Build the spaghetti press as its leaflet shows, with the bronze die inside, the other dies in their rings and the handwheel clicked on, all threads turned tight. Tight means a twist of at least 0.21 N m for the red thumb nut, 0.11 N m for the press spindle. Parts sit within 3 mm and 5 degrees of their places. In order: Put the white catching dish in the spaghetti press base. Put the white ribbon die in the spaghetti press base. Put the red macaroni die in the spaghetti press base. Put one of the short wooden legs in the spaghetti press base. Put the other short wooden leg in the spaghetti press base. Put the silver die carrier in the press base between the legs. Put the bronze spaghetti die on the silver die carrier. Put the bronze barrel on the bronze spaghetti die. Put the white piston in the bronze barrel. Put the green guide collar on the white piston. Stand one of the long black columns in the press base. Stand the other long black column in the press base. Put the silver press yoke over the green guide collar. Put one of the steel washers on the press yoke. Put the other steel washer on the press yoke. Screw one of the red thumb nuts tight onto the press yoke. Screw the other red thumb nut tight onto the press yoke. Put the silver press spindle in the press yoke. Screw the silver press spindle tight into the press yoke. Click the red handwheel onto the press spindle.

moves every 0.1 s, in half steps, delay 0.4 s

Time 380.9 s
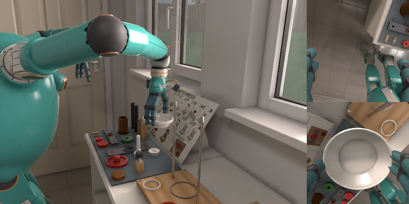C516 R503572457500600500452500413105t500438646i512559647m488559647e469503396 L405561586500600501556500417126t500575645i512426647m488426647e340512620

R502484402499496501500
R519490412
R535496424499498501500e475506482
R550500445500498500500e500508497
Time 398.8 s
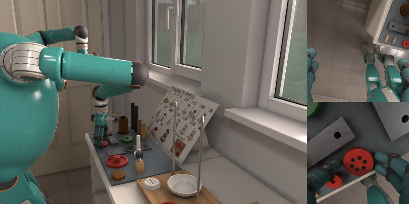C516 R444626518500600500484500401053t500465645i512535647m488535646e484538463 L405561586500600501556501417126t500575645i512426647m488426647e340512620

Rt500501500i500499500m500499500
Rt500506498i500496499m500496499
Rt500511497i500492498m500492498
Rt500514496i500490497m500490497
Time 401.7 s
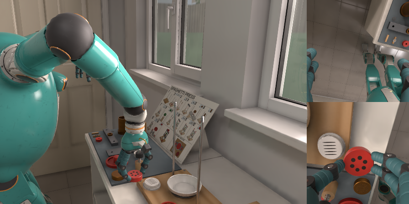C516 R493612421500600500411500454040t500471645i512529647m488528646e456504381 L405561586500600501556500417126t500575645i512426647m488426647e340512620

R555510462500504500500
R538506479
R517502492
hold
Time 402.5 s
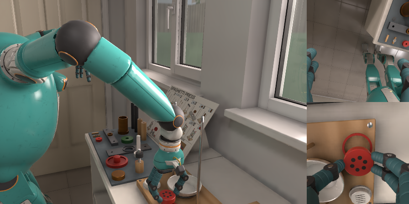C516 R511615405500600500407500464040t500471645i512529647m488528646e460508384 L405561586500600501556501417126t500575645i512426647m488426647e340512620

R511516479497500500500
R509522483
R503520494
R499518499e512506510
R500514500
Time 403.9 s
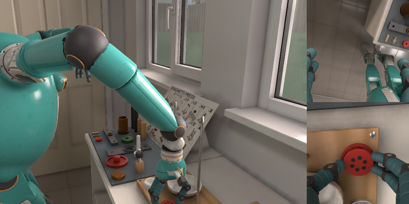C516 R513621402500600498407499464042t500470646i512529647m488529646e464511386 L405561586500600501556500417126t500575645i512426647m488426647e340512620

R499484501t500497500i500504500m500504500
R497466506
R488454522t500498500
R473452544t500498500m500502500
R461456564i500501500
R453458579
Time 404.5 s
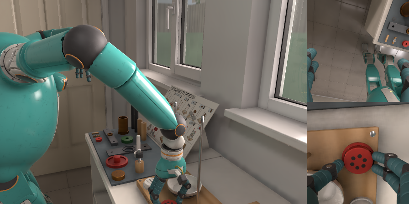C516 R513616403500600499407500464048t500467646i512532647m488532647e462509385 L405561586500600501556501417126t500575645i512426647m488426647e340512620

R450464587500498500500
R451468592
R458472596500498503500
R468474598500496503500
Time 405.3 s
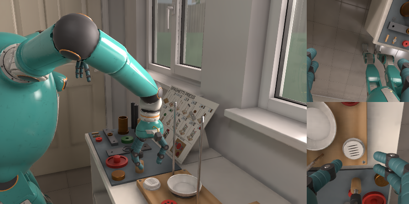C516 R496601439500600499408499462051t500466646i512533647m488533646e461505385 L405561586500600501556501417126t500575645i512426647m488426647e340512620

R497492606500496503500
R500488606500496500500
R500490606500496500500
R500492606500496503500
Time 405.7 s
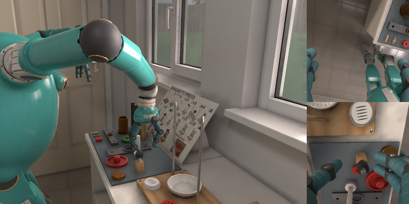C516 R495599462498600498409497459051t500466646i512533647m488533646e473508399 L405561586500600501556501417126t500575645i512426647m488426647e340512620

R499496608500496503500
R497498606500496500500e526510596
R496500607500496500500e519510600
R494502609500496500500e513514602
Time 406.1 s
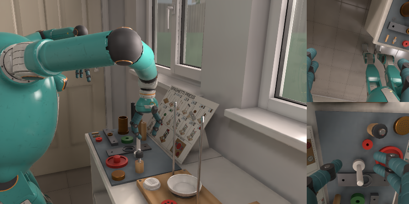C516 R495597483497600498410496457051t500466646i512533647m488533646e483512417 L405561586500600501556501417126t500575645i512426647m488426647e340512620

R492506609501496501500
R493506607501496501500
R495504603
R492506597
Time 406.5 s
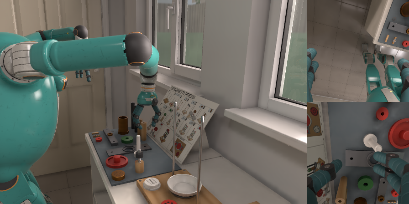C516 R494597509496600497411495454051t500466646i512533647m488533646e487515438 L405561586500600501556501417126t500575645i512426647m488426647e340511620

R493506578
R495504554
R498502527
R500502508
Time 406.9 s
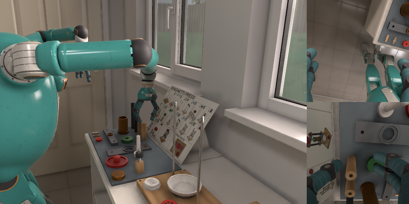C516 R493598531495600497412494453051t500466646i512533647m488533646e486520460 L405561586500600501556501417126t500575645i512426647m488426647e340512620

hold
R500500500
R500502500t500504500i500496500m500496500
R499516501500498500500t500505500i500495500m500495500
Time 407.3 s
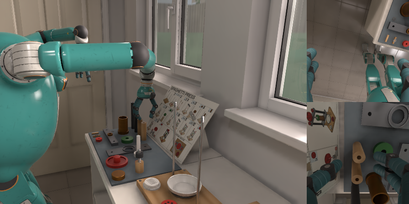C516 R493599536495600498412495453051t500466646i512533647m488533646e484521467 L405561586500600501556501417126t500575645i512426647m488426647e340512620

R496534501t500505500i500495500m500495500
R496546501i500498500m500498500
R496548501t500512497i500492498m500492498
R497542500t500504499i500497499m500497499
R499532499t500499500i500500501m500500501
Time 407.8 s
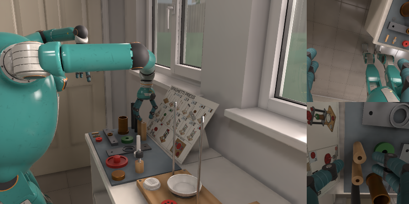C516 R492604536495600498412495452042t500470646i512529647m488529647e484523467 L405561586500600501556501417126t500575645i512426647m488426647e340512620

R499518499i500503501m500502501
Ri500502501
hold
hold
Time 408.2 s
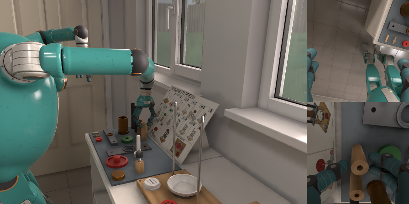C516 R492611536495600497412495452033t500475644i512525646m488525646e484528469 L405561586500600501556501417126t500575645i512426647m488426647e340512620

Rt500508500i500488500m500488500
hold
hold
hold
Rt500502501i500497500
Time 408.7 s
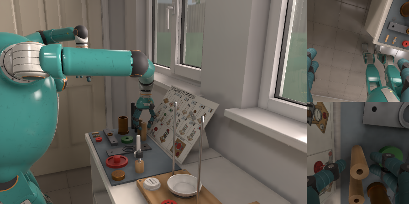C516 R492612536495600498412495452029t500476645i512522647m488522647e483529469 L405561586500600501556501417126t500575645i512426647m488426647e340512620

Rt500504501i500495499m500498500
Rt500505501i500494499m500497500
Rt500506500i500492498
Rt500506498i500492497m500496499
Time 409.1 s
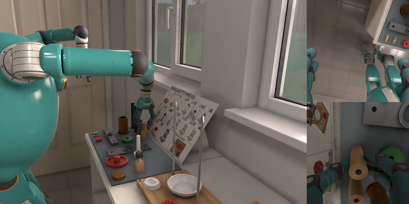C516 R492612536495600498412495452020t500479646i512516647m488516647e483529469 L405561586500600501556501417126t500575645i512426647m488426647e340512620

Rt500506496i500491496
R500502500
hold
R500496500
R500476500
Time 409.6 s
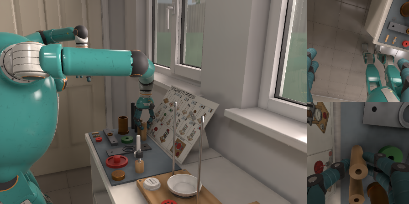C516 R492612536495600498412495452017t500480647i512515647m488515647e483529469 L405561586500600501556501417126t500575645i512426647m488426647e340512620

R501452499
R506434492
R509428478
R517426460500504500500
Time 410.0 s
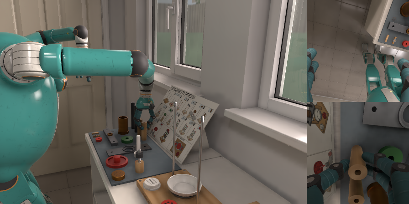C516 R491611536495600497412495452017t500480646i512514646m488514647e484528468 L405561586500600501556501417126t500575645i512426647m488426647e340512620

R524428440500510500500e511448438
R530430426499518501500
R531432419499524501500
R533436418499530501500
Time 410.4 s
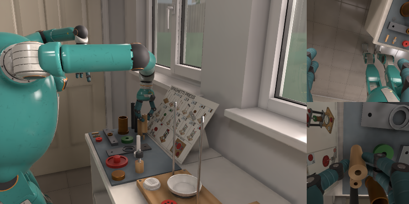C516 R493597533496600498412495452017t500480646i512514646m488514647e485519462 L405561586500600501556500417126t500575645i512426647m488426647e340512620

R533438418499532499500
R534438416499534499500
R533438415499534501500
R533438415499532501500
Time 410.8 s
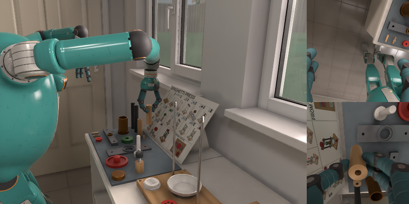C516 R499582517495600499406495466017t500480646i512514646m488514647e486509444 L405561586500600501556500417126t500575645i512426647m488426647e340512620

R532438413499532501500
R530438415500534500500
R527440415500534500500
R529438413497532500500
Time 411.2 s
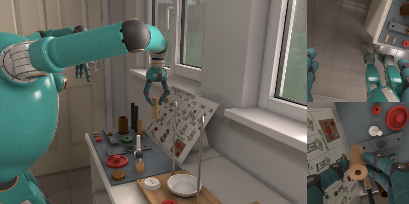C516 R506569498495600500401495490017t500480646i512514646m488514647e484503427 L405561586500600501556500417126t500575645i512426647m488426647e340512620

R530436415497532500500
R529436416499532499500
R529438416500530500500e473482459
R527442423500522500500
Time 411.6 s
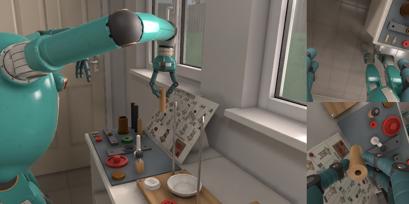C516 R512554477495600501402495517017t500480646i512514646m488514647e478499413 L405561586500600501556500417126t500575645i512426647m488426647e340512620

R524448432497512500500
R516464452497506500500
R512474469
R508482479
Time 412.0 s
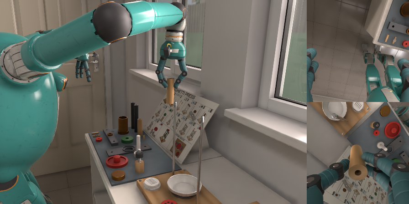C516 R517542461495600503407495536017t500480646i512514646m488514647e472495404 L405561586500600501556501417126t500575645i512426647m488426647e340511620

R506486483
R503492489
hold
hold
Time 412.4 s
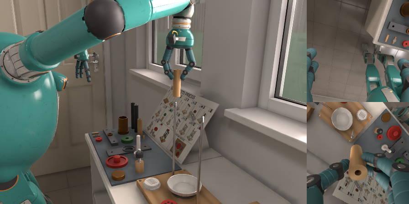C516 R520534452495600502409495540017t500480646i512514646m488514647e470495402 L405561586500600501556501417126t500575645i512426647m488426647e340512620

hold
R500500503503500500500
R498500504504500499500
R499500501
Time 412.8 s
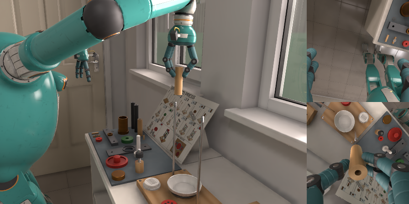C516 R521533450495600502409495540017t500480646i512514646m488514647e470495402 L405561586500600501556501417126t500575645i512426647m488426647e340512620

hold
hold
R494502484
R487504471503500500500
R487508471
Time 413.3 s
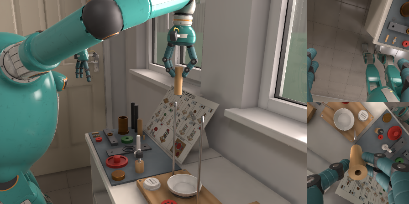C516 R521533450496600504408495540017t500480646i512514646m488514647e470495401 L405561586500600501556501417126t500575645i512426647m488426647e340511620

R491512481
R496514493
R499514499
R500512500
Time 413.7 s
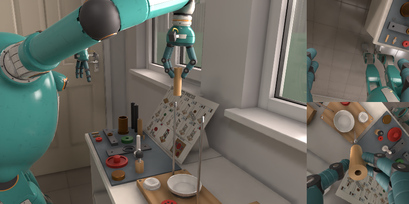C516 R519534446496600505409494540017t500480646i512514646m488514647e467495397 L405561586500600501556501417126t500575645i512426647m488426647e340511620

R500512500
R500512500
R500510500
R500506500
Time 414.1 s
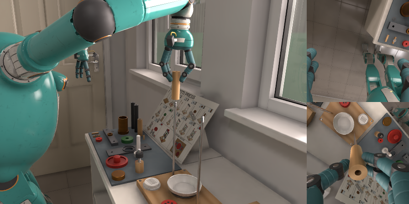C516 R518537445496600505408494540017t500480646i512514646m488514647e466496395 L405561586500600501556501417126t500575645i512426647m488426647e340512620

hold
hold
hold
R499504501
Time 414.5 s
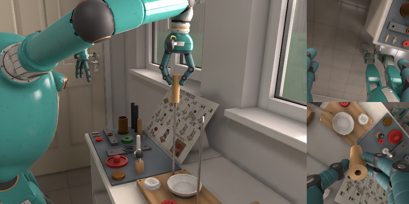C516 R518539445496600505408494540017t500480646i512514646m488514647e466497395 L405561586500600501556501417126t500575645i512426647m488426647e340512620

R496510501
R496514501
R497514500
R500512500
R500510500
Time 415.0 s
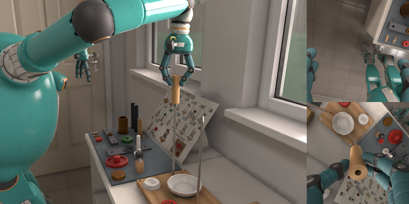C516 R518540445496600505409494540017t500480645i512514646m488514647e466497394 L405561586500600501556501417126t500575645i512426647m488426647e340512620

R500508500
R501508499
hold
hold
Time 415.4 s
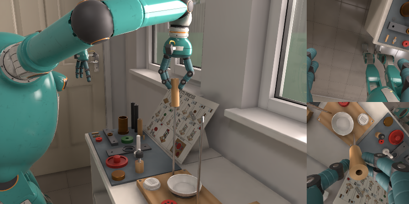C516 R518542445496600505409495540017t500480645i512514646m488514647e466497394 L405561586500600501556501417126t500575645i512426647m488426647e340512620

hold
R500522500509500497500
R500546497517500495500
R497564494530500488500
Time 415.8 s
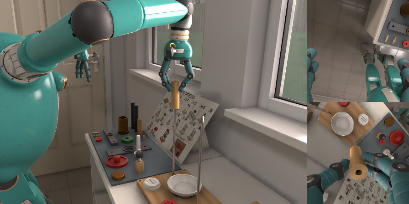C516 R518544445496600505409495540017t500480645i512514646m488514647e466497394 L405561586500600501556501417126t500575645i512426647m488426647e340512620

R497570494545502483500
R495574494552502482500
R496574496550502481500
R497574497540504485500e457514466
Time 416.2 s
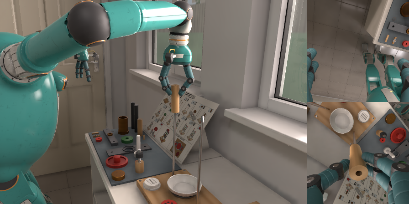C516 R518552445501599516408495539017t500480645i512514646m488514647e461499388 L405561586500600501556500417126t500575645i512426647m488426647e340512620

R499574499527502491500e482514484
R500572500514500495500
R500576500
R501574501
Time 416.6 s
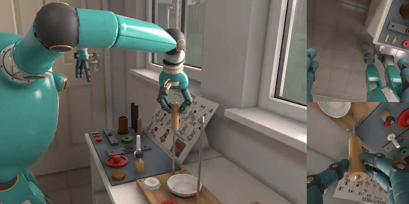C516 R518565443514588544408495539017t500479645i512513645m488514647e449501377 L405561586500600501556500417126t500575645i512426647m488426647e340512620

R503572500t500503500i500503502m500500499
R503572500t500504500i500505503m500501499
R503574500t500506500i500506503m500500498
R501574499500502500500t500507499
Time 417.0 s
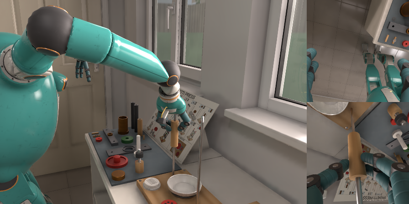C516 R519581443517584552408494539017t500479645i512513645m488514647e452503379 L405561586500600501556501417126t500575645i512426647m488426647e340512620

R500570497t500507498i500499500m500497498
R499560499i500495498m500494499
R499546499501500501500
R500526500
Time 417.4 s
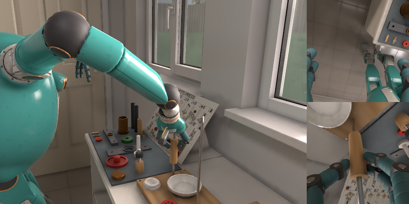C516 R519597443517584552408495539019t500481646i512519648m488517646e459505383 L405561586500600501556501417126t500575645i512426647m488426647e340512620

R500508500500500500500t500499499m500498500
Rt500497499m500496500
Rt500497499m500495500
Rt500499499i500498499m500496499
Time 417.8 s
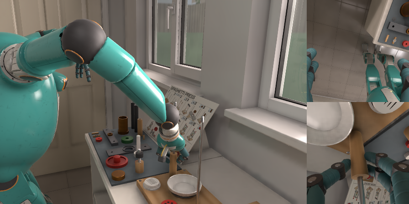C516 R520609443517584552408494540018t500482646i512518648m488516647e463508387 L405561586500600501556501417126t500575645i512426647m488426647e340512620

R500500497t500501500i500500501m500500499
R502498496i500502501m500503500
R502498496t500500501i500503500m500504500
R499496493t500497501i500504500m500504500
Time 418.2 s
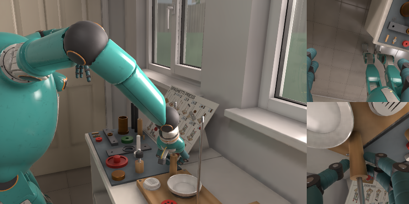C516 R519609443517584552408494540020t500479645i512517647m488514647e463508387 L405561586500600501556501417126t500575645i512426647m488426647e340512620

R494488481t500496500i500505499m500504499
R487478468t500492500i500510499m500510499
R483472467t500495500i500507499m500510499
R477472478m500507500
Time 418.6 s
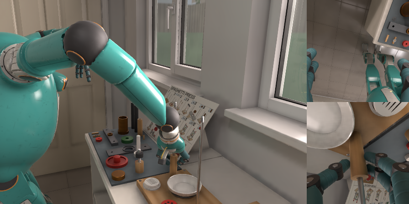C516 R520609442517584552408494540023t500479646i512519648m488518647e463508386 L405561586500600501556501417126t500575645i512426647m488426647e340512620

R457468504m500502500
R439464529m500499500
R431468555
R435478574
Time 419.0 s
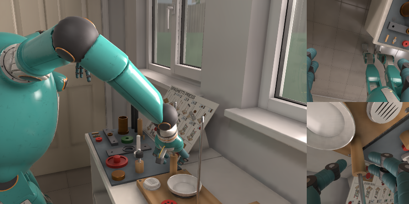C516 R516603436517584552408494540039t500472646i512527647m488529646e456505381 L405561586500600501556501417126t500575645i512426647m488426647e340512620

R447488587
R459492598499498501500
R470494606493490504500
R479494610484484506500
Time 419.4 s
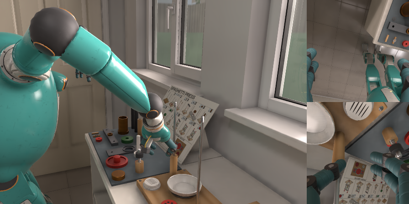C516 R504597444517584552408495540039t500472646i512528647m488528646e450502378 L405561586500600501556501417126t500575645i512426647m488426647e340512620

R486496611477478508500e590526580
R491498611473474506500e592518603
R493498613469470504500
R491500611467470506500
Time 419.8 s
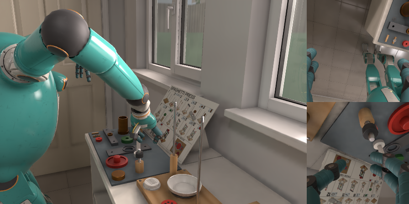C516 R496596466513586549407494535039t500472646i512528647m488528646e461506385 L405561586500600501556501417126t500575645i512426647m488426647e340512620

R490500613469472504500
R489502614470470500500
R487504613470470497500
R487504616470472497500
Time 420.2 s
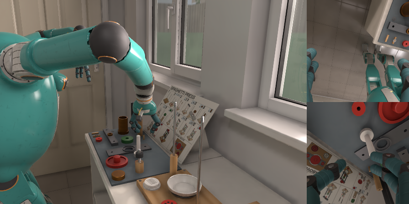C516 R494596490500595532402494518039t500472646i512528647m488528646e480510411 L405561586500600501556501417126t500575645i512426647m488426647e340512620

R486504617477480496500e497510658
R484506613486488497500
R483508608
R485506601499498499500
